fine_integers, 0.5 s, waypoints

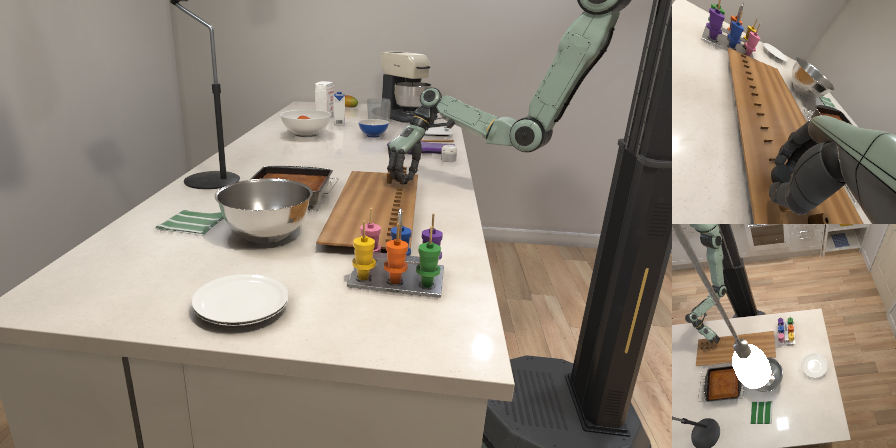R 562 -135 71, -1 -1 -100, 70 72 -1, 24, tips 20 34 148, 31 78 150, 8 77 150, -13 51 68. Base. Camera 496 1556 588, 16 -91 -38, -98 -17 0
56199,-13493,7056,-11800,-29079,129,2425,2006,3423,14849,3055,7819,14962,830,7696,14970,-1334,5061,6777,0,0,0

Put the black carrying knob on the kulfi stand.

56012,-4466,11036,-8184,-30277,62,939,2007,4322,14649,2996,7507,14877,831,7189,14860,-1332,5146,6740,-2,-2,4
